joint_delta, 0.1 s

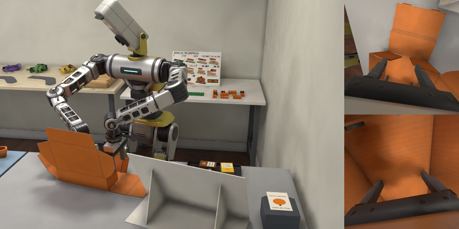R joints 68 19 -94 78 79 -64 -33, 454 -13 17, -1 23 -97, -100 -6 0, 101. L joints 91 25 -112 85 101 -72 -31, 444 110 91, -15 0 -99, 99 4 -15, 74. Torso joints 434. Base. Camera 1627 872 853, -86 -37 -36, -39 92 0

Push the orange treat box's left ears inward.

R491495495490495509497501 L489499482506440548520483 T498 B500500500
